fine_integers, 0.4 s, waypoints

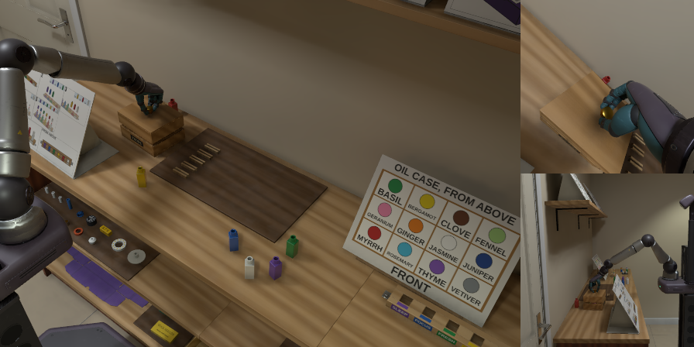R 679 164 124, 0 1 -100, 99 15 0, 15, tips 14 30 124, 24 60 125, 6 61 125, -10 43 56, -22 42 51. Base. Camera -330 -1042 1207, 60 43 -67, 59 -80 2
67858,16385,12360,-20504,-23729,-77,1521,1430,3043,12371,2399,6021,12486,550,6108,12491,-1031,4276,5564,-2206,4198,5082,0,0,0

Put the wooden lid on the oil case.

67862,16380,11732,-20504,-23729,-77,63,1620,5653,11370,2133,4650,11979,531,4839,11919,-1065,4224,5618,-2166,4196,5084,3,-21,0
